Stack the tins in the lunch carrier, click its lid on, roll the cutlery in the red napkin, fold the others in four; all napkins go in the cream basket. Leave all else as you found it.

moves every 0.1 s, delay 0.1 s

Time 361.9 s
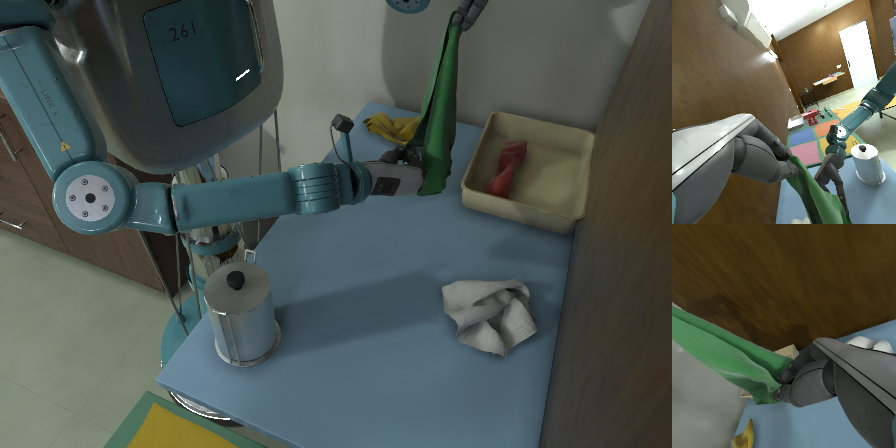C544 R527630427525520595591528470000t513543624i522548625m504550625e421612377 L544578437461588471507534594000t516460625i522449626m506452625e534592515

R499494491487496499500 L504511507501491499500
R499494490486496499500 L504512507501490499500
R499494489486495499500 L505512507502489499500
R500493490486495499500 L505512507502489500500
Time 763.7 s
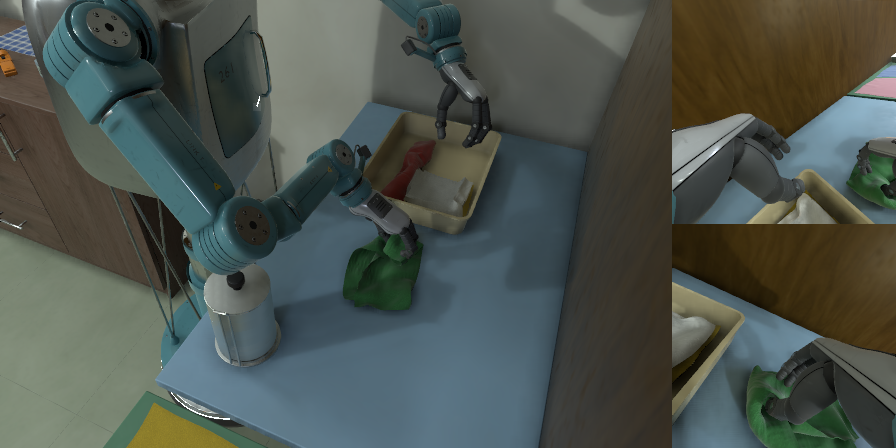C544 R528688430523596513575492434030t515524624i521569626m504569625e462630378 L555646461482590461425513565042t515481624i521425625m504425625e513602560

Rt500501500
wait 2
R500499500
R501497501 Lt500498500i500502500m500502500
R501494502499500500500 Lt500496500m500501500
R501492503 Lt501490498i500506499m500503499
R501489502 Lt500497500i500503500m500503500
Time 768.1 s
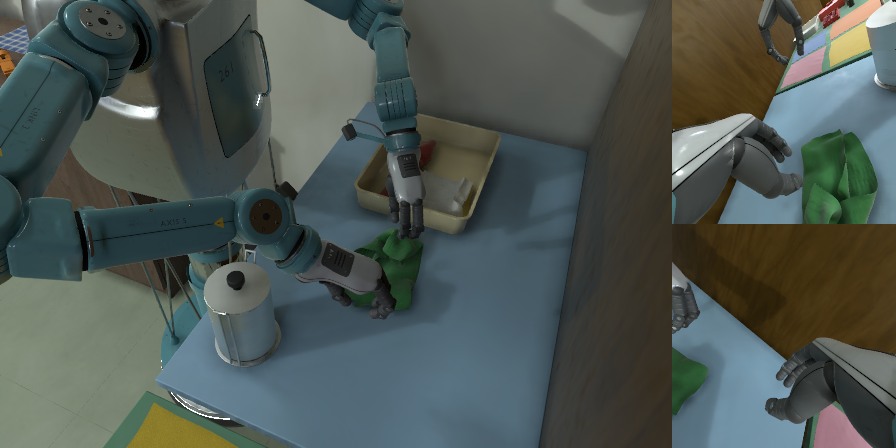C544 R506651365515598513595489471029t515525624i521569626m504569625e413585335 L526666420498600496469503595029t515475625i521432626m504431625e517609517

L486512485501488499500t500501500
L486512484501487499500e489511479
L486512484501488499500i500499500m500499501
L486513483501488499500
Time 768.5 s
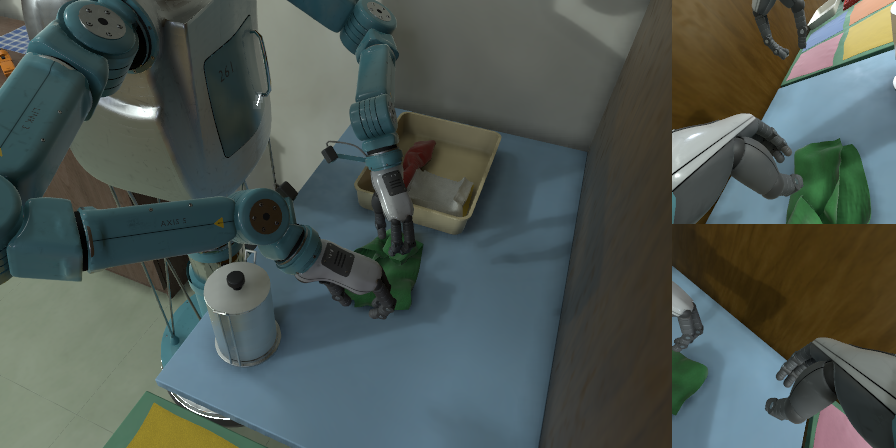C544 R506651365515598513595489471029t515525624i521569626m504569625e413585335 L520671412500600497451502587030t515476625i521431626m504431625e512615507

L486513484501488499500m500499500
L485515484501488499500
L486517485501489500500
L488517487501491500500
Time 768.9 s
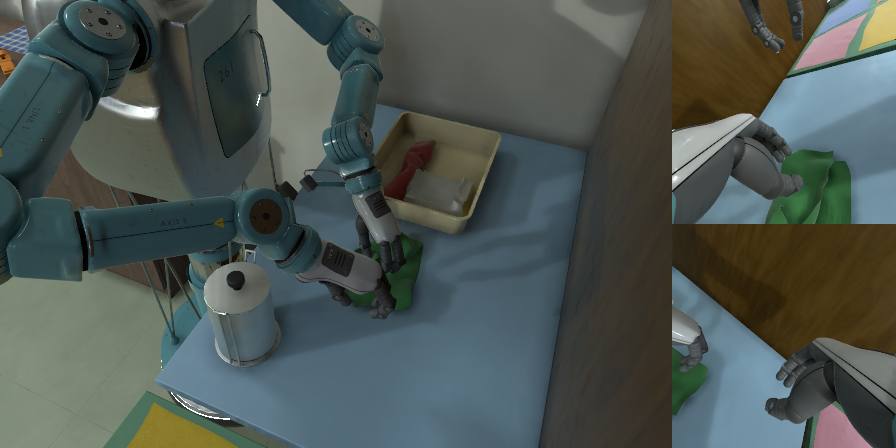C544 R506651365515598513595489471029t515525624i521569626m504569625e413585335 L515677406501600499438501579031t515476625i521430626m504430625e506619499

L490516489501492500500
L492513492500494500500
L495508496500497500500
L498504498
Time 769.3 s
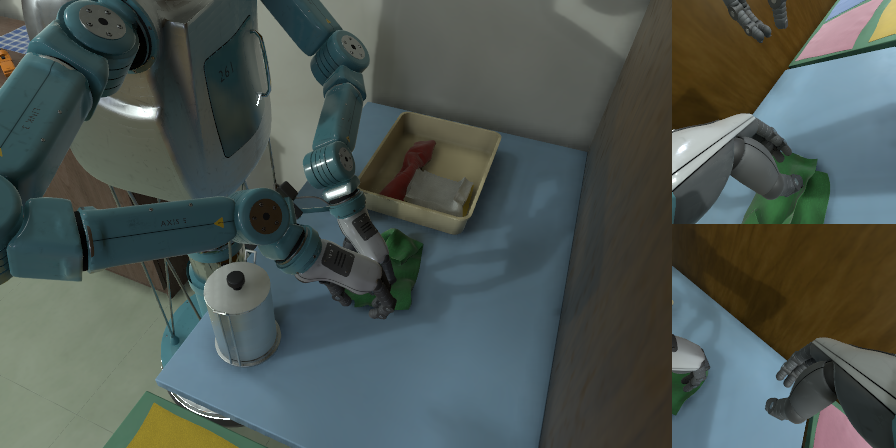C544 R506651365515598513595489471029t515525624i521569626m504569625e413585335 L510684401501600500429500570031t515476625i521430626m504430625e498623491

hold
L500500500
hold
hold
L500502501501500501500
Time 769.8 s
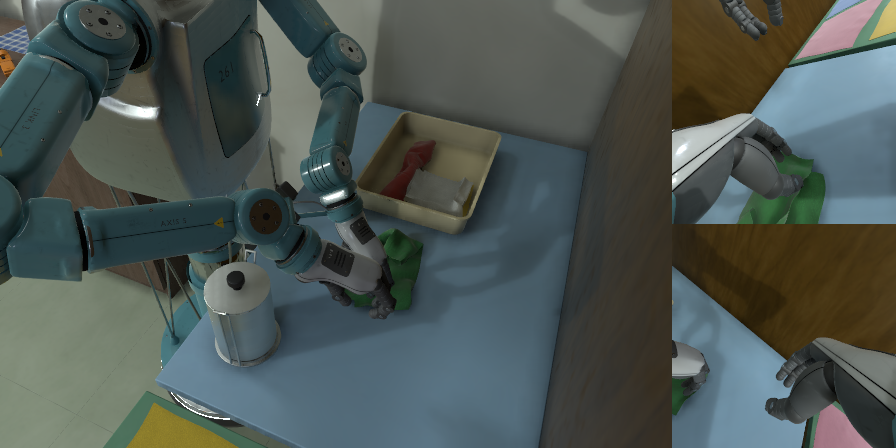C544 R506651365515598513595489471029t515525624i521569626m504569625e413585335 L510684401501600500429500570031t515476625i521430626m504430625e498623491

L500504502502500502500
L500507502502500503500
L499510503503499504500
L499511503503500504500
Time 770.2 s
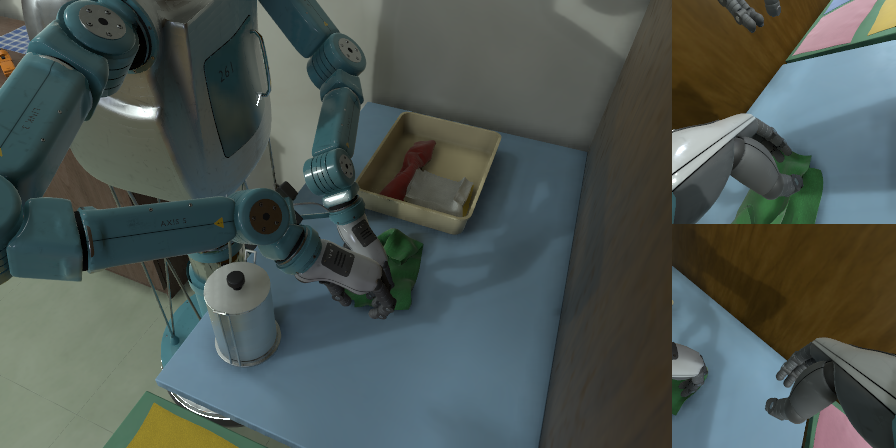C544 R506651365515598513595489471029t515525624i521569626m504569625e413585335 L510687402497600503428496570031t515476625i521430626m504430625e497623490

L500510502
L500509501501500501500
L500507500
hold
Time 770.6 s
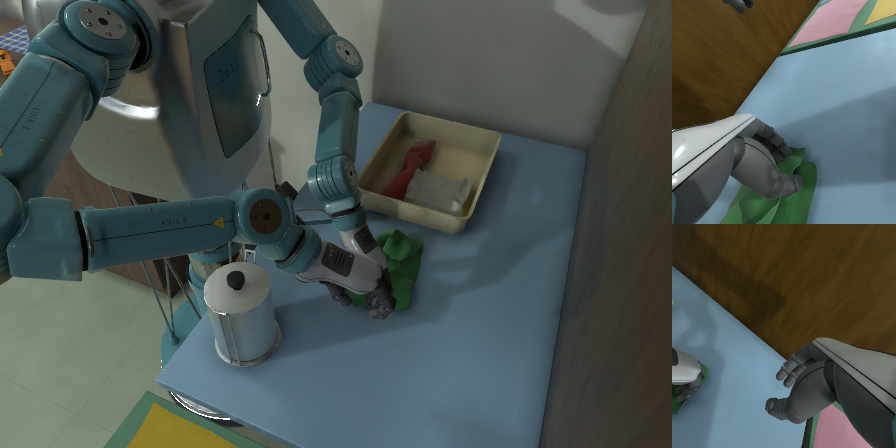C544 R506651365515598513595489471029t515525624i521569626m504569625e413585335 L509691403494600506429492570031t515476625i521430626m504430625e496624489

L500501500
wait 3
L500501500
L500502500
L500502500
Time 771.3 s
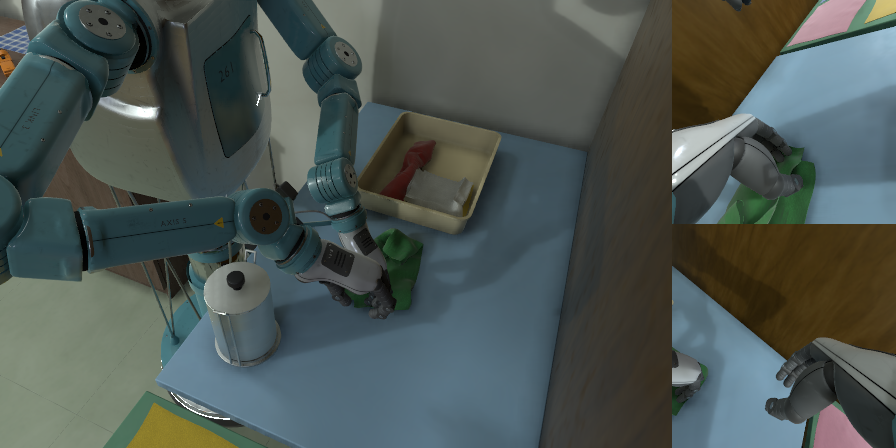C544 R506651365515598513595489471029t515525624i521569626m504569625e413585335 L509691403494600506429492569031t515476625i521430626m504430625e495624489

L500502500
L500503500
L500503500t500499500i500502500m500502500
L501503500t500495499i500503499m500501500
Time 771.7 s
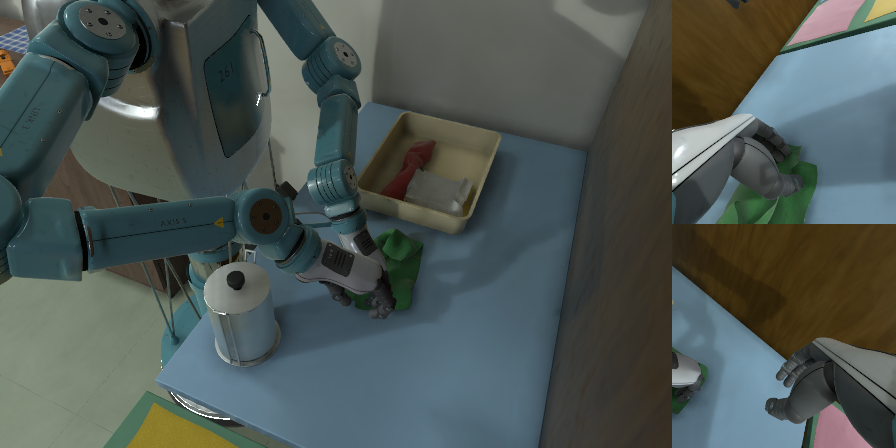C544 R506651365515598513595489471029t515525624i521569626m504569625e413585335 L509692403494600506429492570031t515476625i521430625m504430625e495624489

Lt500497500i500502500
L501502500500500500500t500496499i500502499
L501502499t501490498i500506499m500502500
L501502499t500498500i500503500m500503500
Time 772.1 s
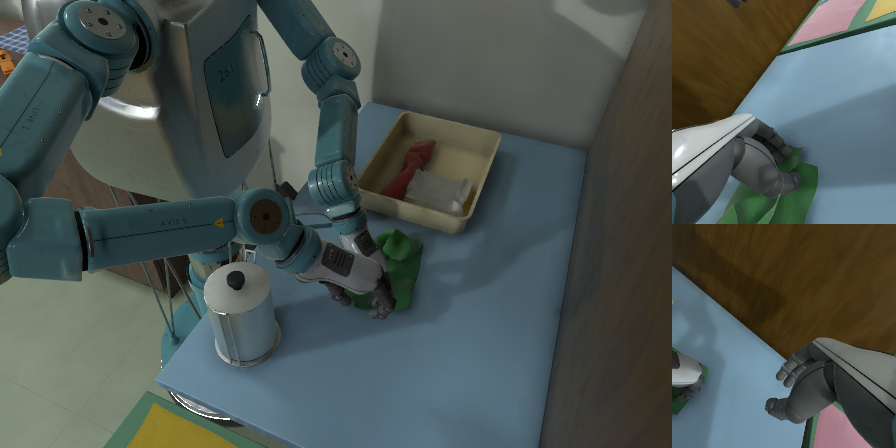C544 R506651365515598513595489471029t515525624i521569626m504569625e413585335 L510692403495600505429492570025t515473624i521433625m504432625e495624489

L501501499t499498501m500503501
L501501499499500500500i500501501m500503501
L501502499t499498501i500502501m500503501
L501502499i500503501m500504501
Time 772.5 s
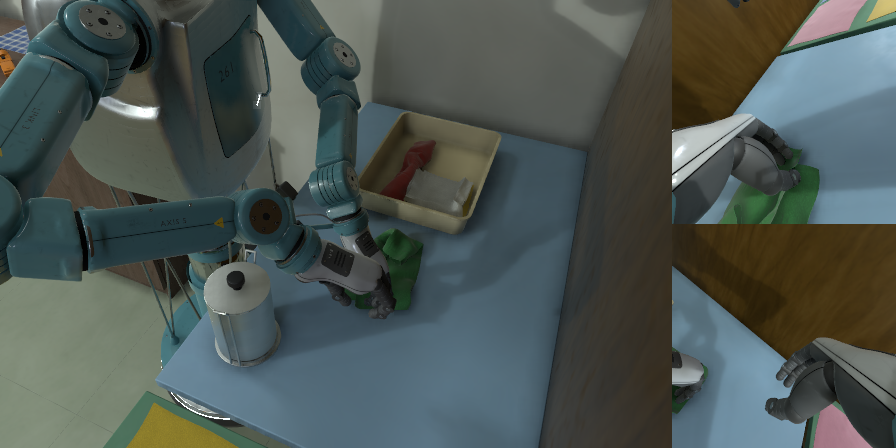C544 R506651365515598513595489471029t515525624i521569626m504569625e413585335 L510692402495600505429493570018t515469624i521437625m504436625e495624488

L501502499500500499500t501492498i500503499m500501500
L501502499t502480493i500510496m500505498
L501502499t503471488i499516493m500508496
L501501499499500499500m500508497
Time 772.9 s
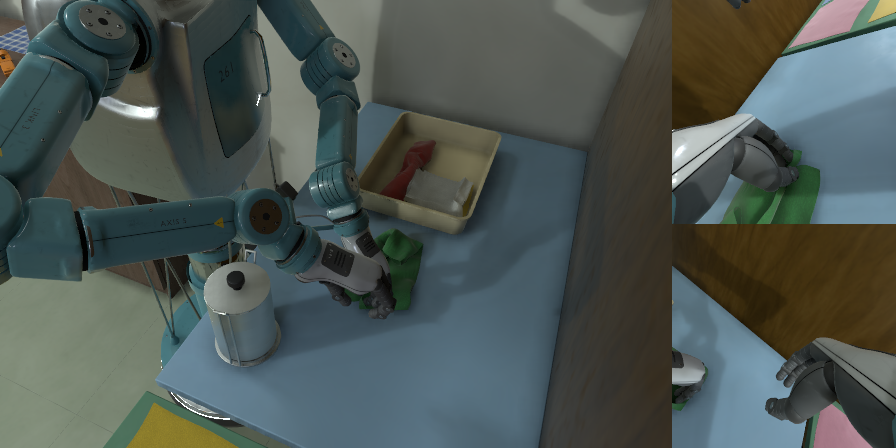C544 R506651365515598513595489471029t515525624i521569626m504569625e413585335 L511693401496600504429494570005t516461623i521442624m505440624e494624488

L501501499t503483492
L501502499499500499500
L501502499499500499500t503485493i500513495
Lm500504499
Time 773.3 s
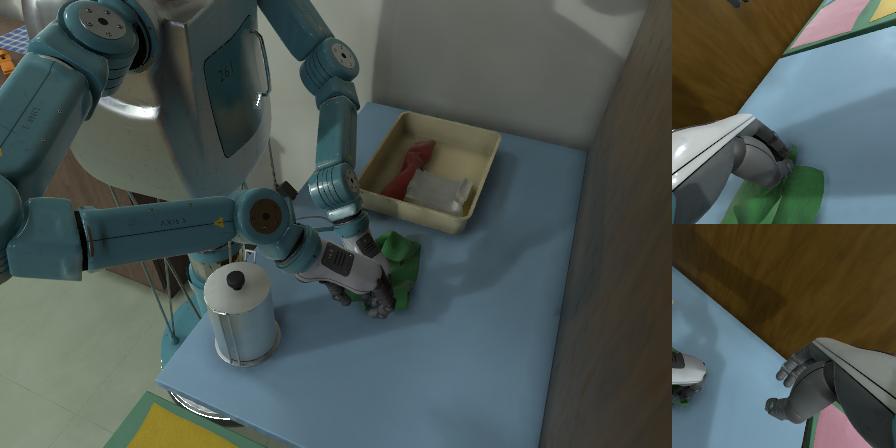C544 R506651365515598513595489471029t515525624i521569626m504569625e413585335 L511693401498600503429496570000t515453620i520444623m504445623e494624488

Lm500504499
L501502500t503484492i499514494m500505498
hold
Lt503484492
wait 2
L501500501
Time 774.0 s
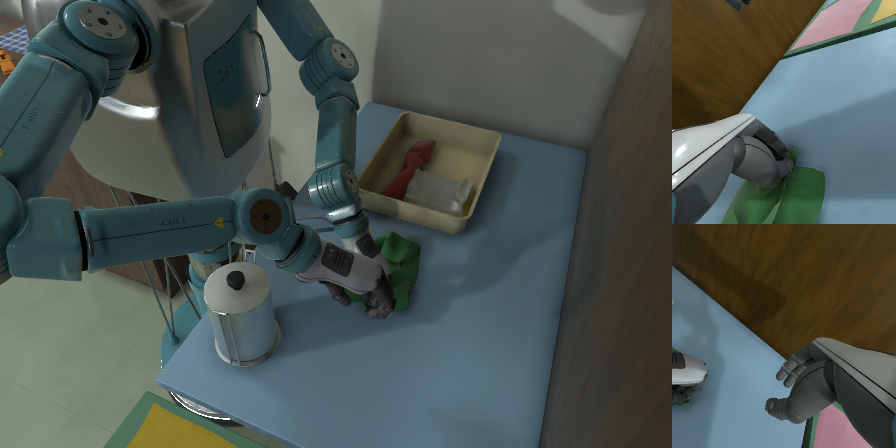C544 R506651365515598513595489471029t515525624i521569626m504569625e413585335 L512693400498600502429497570000t515452620i520444624m504446623e494624488

L502499501
R500500499 L503495500
R500499499501500500500t500499500i500501500m500501500 L503491500499500499500
R500499499 L503489500
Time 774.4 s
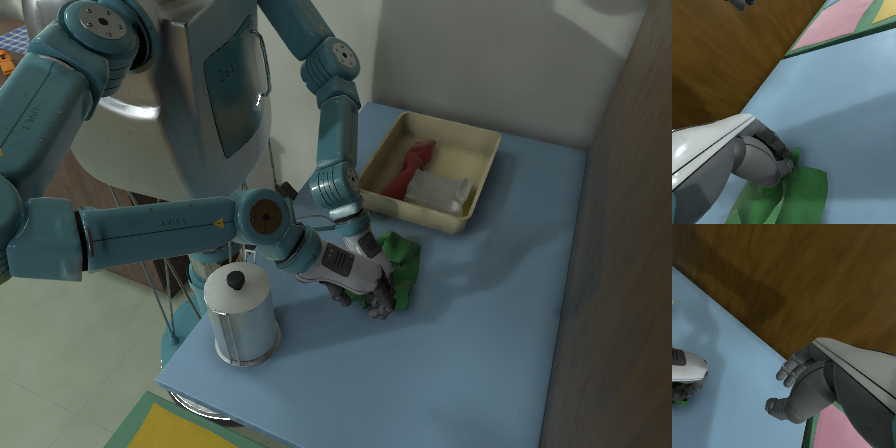C544 R506651365515598514595490470029t515525624i521569626m504569625e412585335 L513691401498600502428498570000t515452620i520444624m504446623e495624488

R499498499501500500500 L504487499
R499498498502500500500 L505487499499499499500
R500499498502500499500 L504487499
R500499499 L505486500
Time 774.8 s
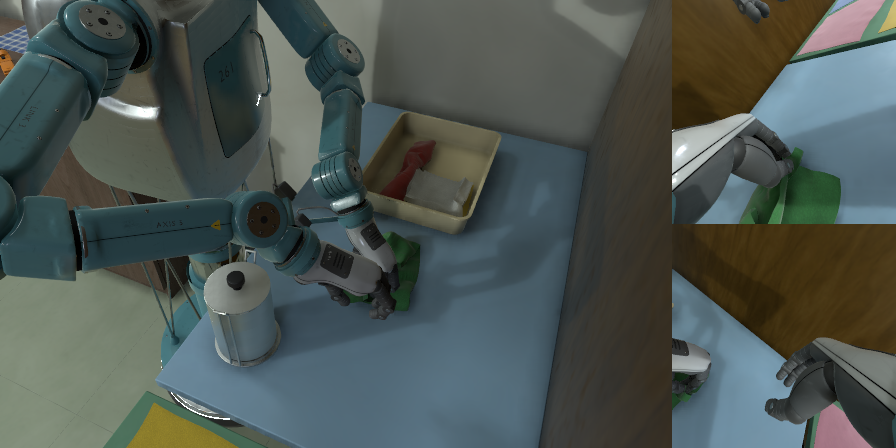C544 R506650364515598516595490470031t515524624i521570626m504570625e412584335 L514686400499600500428499569000t515452620i520444624m504446623e497623489

R500499499502500500500t500499500m500501500 L507485500499500500500
R500498499503500499500 L509484500498500499500
R501497499504500499500i500501500 L510482501497499499500
R501498500504499499500 L513481501497499500500
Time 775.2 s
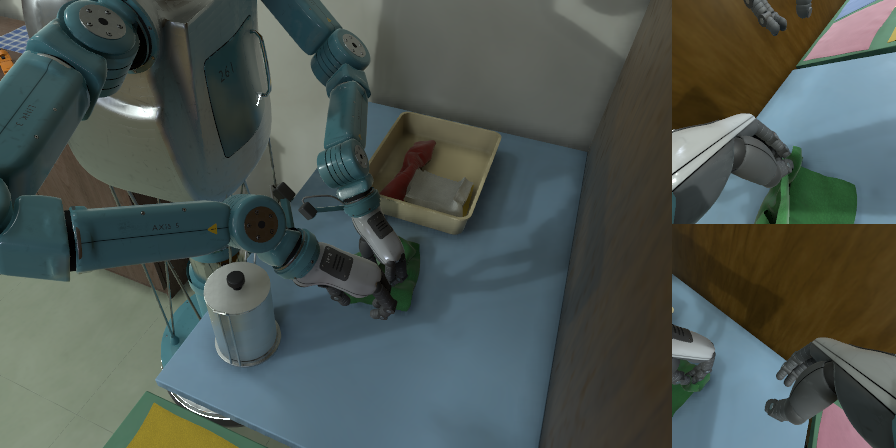C544 R506649364517597519595490470032t515523624i521570626m504570625e411584335 L517679400500600498428501569000t515452620i520444624m504446623e499621491

R501498501505499499500t500499500 L514480501496499500500e513491507
R501498501505499499500 L514479501496499500500e515487507
R502497500505499498500i500501500m500501500 L514479501496499500500e516484507
R502497500505499498500 L515479501496499500500e513486507
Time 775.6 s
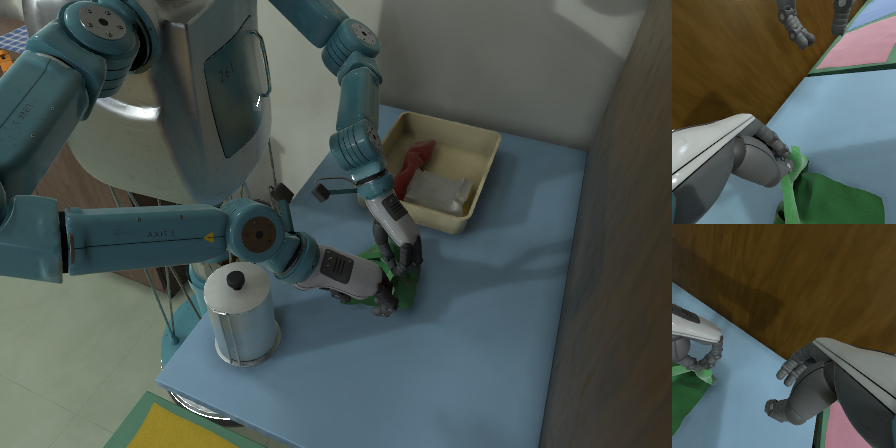C544 R507648364518595527595490471033t515523624i521571626m504571625e409583335 L524669400500600492426506568000t515452620i520444624m504446623e506616494

R501497501505500499500t500499500 L515480502496499500500e510490507
R501497501505500499500 L514480501496499500500e509491507
R502497501505499499500m500501500 L514479501496499500500e510488507
R502497501505499499500 L514478502496499500500e510487507
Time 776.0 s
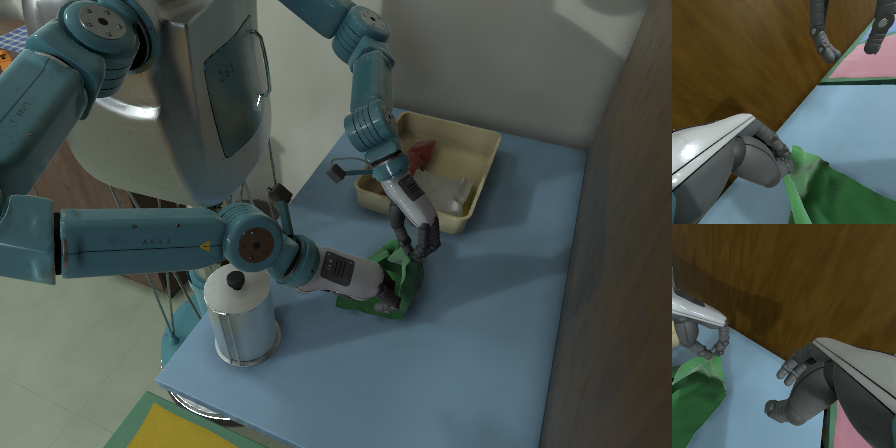C544 R508646365519592534595491471034t515522624i521571626m504572625e409582335 L530661401501599486426510566000t515452620i520444624m504446623e511611497

R502497502505499498500t500499500i500501500 L514476503496499500500e511485508
R502497504506499498500 L512474503495499500500e511486509
R503497504507499498500m500501500 L511472504495498499500
R504496505507499498500 L510469504495497500500
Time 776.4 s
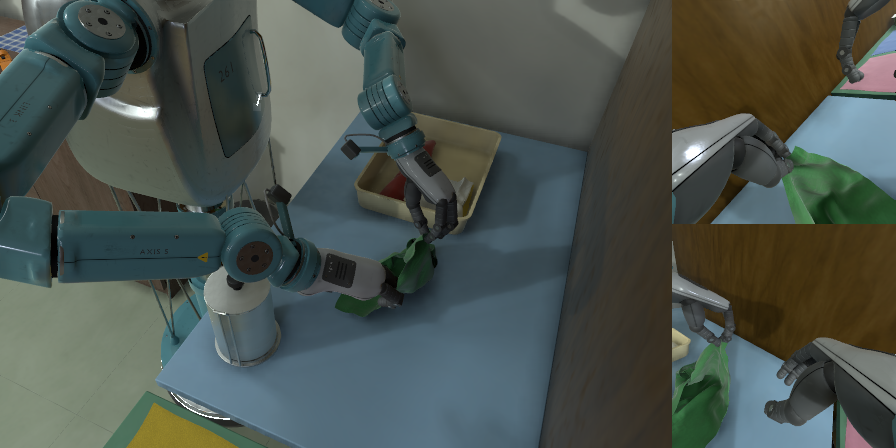C544 R509645367521588542595491471036t515521624i521572626m504572625e409582335 L536649402502598479424515564000t515452620i520444624m504446623e515605501

R503496506507499499500t500499500i500501500 L510468505495497500500
R503496507507499499500 L509468506495498500500
R503496507507499498500t500499500m500501500 L510467506495498499500
R503496507507499498500 L510467505495497499500e507487509
